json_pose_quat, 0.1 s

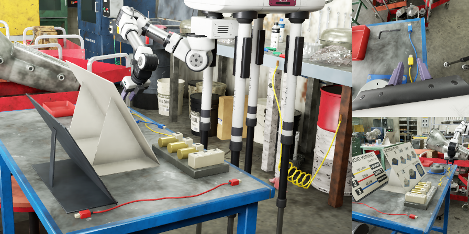R 579 24 62, 20 -61 -77, -95 -30 0, 36. Base. Camera 1162 1895 527, -38 -88 -27, -92 39 3
{"arm": {"position": [0.579, 0.024, 0.062], "rotation": [0.201, 0.758, -0.555, 0.277], "gripper": 0.036}, "base": [0.000, 0.000, 0.000]}

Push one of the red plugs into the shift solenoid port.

{"arm": {"position": [0.584, 0.014, 0.041], "gripper": 0.030}}
